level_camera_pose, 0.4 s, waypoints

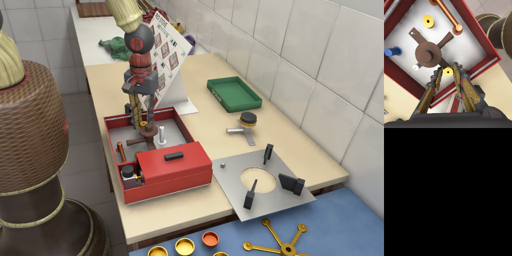R -127 577 822, 0 100 0, -95 0 31, 30. Base. Camera 632, 3 58 81, 100 -5 0
R468644455500600500405500531030 B500500500

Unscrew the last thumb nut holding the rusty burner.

R468644455500600500473500596030
